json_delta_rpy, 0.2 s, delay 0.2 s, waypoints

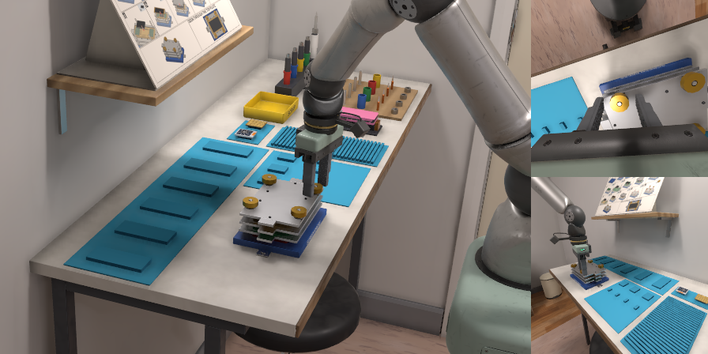R 451 -135 79, 0 0 -100, 21 98 0, 50. Camera 67 1387 839, 28 -86 -43, -94 -33 5

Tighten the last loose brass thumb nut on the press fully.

{"arm": {"position": {"x": 0.2, "y": 0.0, "z": 19.5}, "rotation": {"roll": 0.0, "pitch": 0.1, "yaw": 0.0}}}
